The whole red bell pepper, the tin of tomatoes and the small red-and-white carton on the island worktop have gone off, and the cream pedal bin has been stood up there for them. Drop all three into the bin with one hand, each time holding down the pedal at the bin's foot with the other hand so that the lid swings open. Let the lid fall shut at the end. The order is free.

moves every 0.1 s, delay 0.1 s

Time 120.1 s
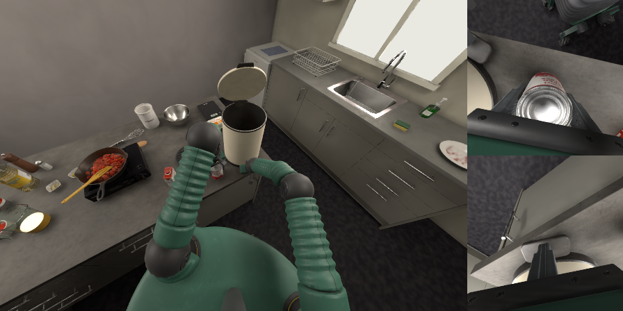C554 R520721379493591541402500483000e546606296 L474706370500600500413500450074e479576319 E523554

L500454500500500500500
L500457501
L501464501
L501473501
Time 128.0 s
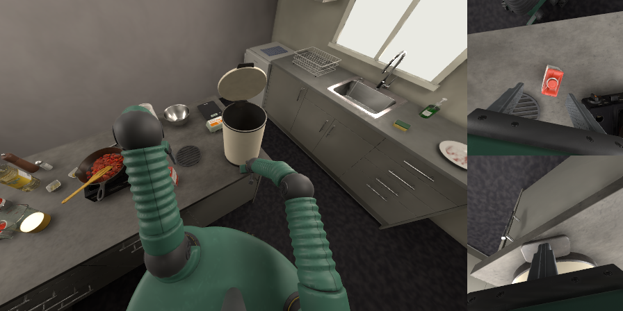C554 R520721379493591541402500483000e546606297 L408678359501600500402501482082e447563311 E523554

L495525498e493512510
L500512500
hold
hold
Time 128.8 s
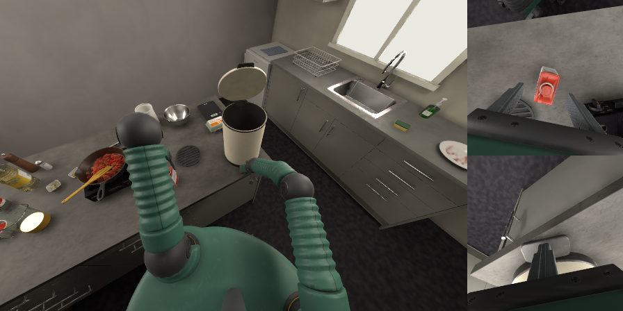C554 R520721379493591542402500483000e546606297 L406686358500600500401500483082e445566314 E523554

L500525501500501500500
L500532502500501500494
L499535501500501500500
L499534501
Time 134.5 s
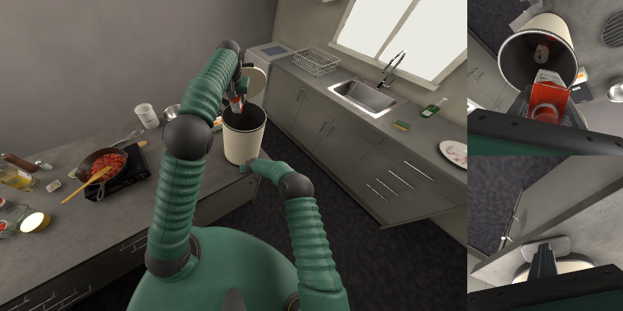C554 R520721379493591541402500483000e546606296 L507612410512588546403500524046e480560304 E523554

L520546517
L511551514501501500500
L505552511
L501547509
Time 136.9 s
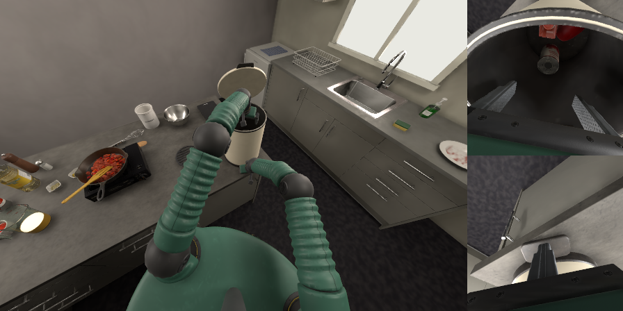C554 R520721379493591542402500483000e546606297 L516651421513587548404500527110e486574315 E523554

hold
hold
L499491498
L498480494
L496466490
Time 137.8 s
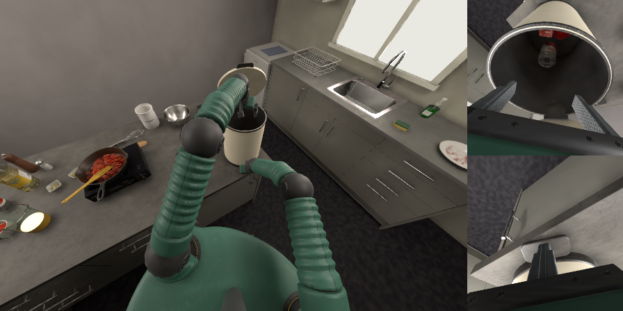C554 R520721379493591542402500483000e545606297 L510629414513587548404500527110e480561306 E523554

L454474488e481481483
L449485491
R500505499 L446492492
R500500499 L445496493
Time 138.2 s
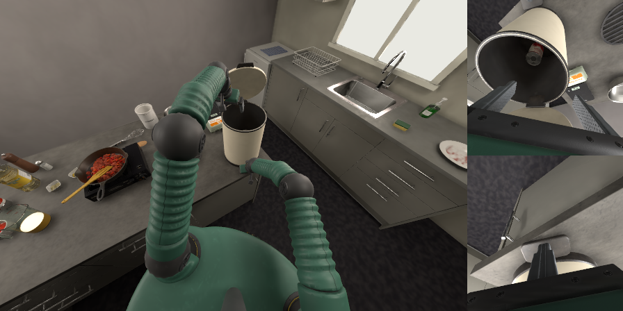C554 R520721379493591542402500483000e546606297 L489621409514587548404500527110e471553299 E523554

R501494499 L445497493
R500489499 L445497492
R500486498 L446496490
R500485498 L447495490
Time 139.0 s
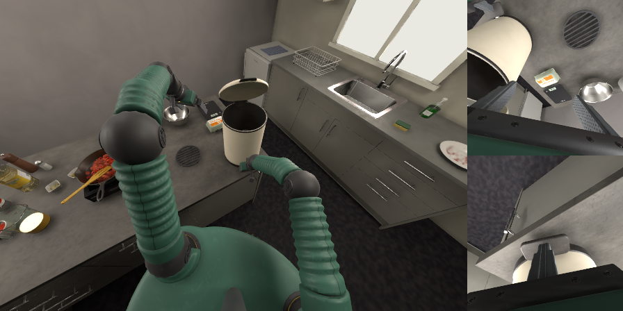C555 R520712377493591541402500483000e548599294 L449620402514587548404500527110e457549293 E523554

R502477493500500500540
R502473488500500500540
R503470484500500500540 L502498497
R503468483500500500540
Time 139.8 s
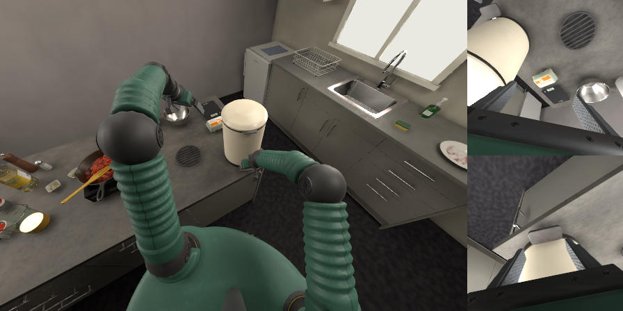C554 R522691369493591542402500483092e550577285 L448620402513587548404500527110e456549293 E523554

hold
hold
hold
hold
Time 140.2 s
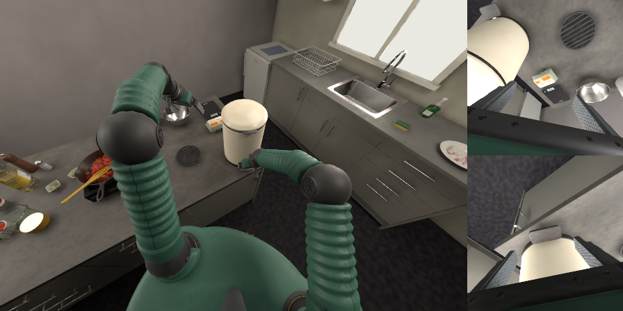C555 R522690368493591541402500483110e550577285 L448620402513587548404500527110e456549293 E523554

hold
L501497496
R500498498
L501497497
hold
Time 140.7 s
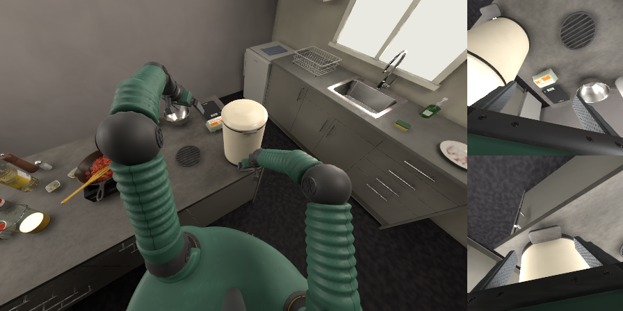C554 R522690368493591541402500483110e550577285 L448619402513587548404500527110e456549293 E523554

hold
hold
hold
hold
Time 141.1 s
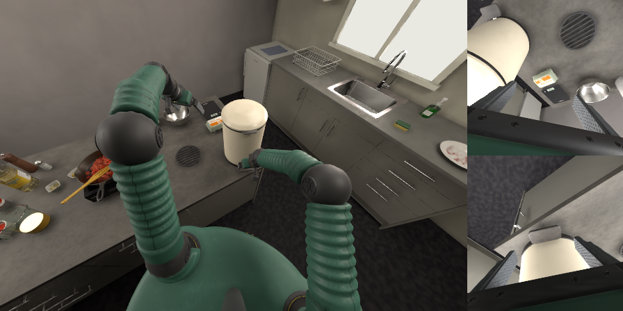C554 R522690368493591541402500483110e550577285 L448619402513587548404500527110e456549293 E523554

hold
hold
hold
hold
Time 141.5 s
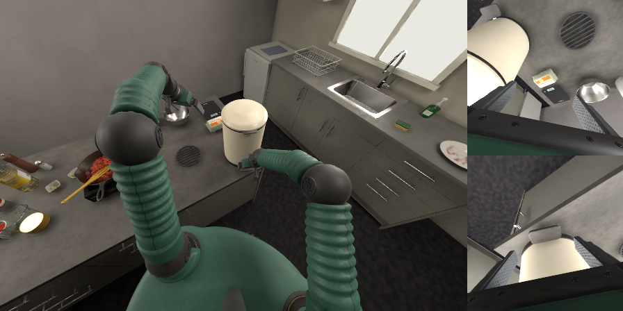C554 R522690368493591541402500483110e550577285 L448619402513587548404500527110e456549293 E523554

done
